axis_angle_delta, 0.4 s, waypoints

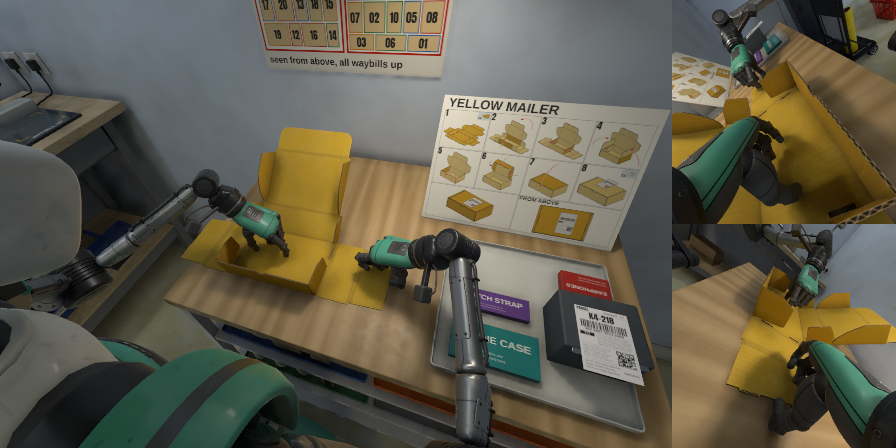R 481 -230 783, 3 20 -98, 17 97 20, 30, tips 16 15 107, 16 77 107, 6 44 74, -10 40 66, -22 39 60. L 468 44 796, 2 0 -100, -7 100 0, 45, tips 14 -6 123, 15 -89 124, 6 -44 74, -10 -40 66, -21 -39 59. Base. Camera 102 -326 1392, 61 30 -73, 35 -93 -9

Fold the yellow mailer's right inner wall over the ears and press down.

right position: 0.1 0.6 1.2; rotation: 0.99 -0.15 0.00 9.2; gripper: 1.6; thumb: 0.0 0.4 -0.2; index: 0.0 0.0 0.0; middle: 0.0 0.0 0.0; ring: 0.0 0.0 -0.1; little: 0.1 -0.1 -0.1
left position: -0.1 0.1 -1.4; rotation: 0.23 0.97 -0.08 1.1; gripper: 3.0; thumb: 0.0 -0.8 0.0; index: 0.1 0.0 0.1; middle: 0.0 0.1 0.0; ring: 0.0 0.0 0.0; little: 0.0 0.0 -0.1
base: 0.0 0.0 0.1
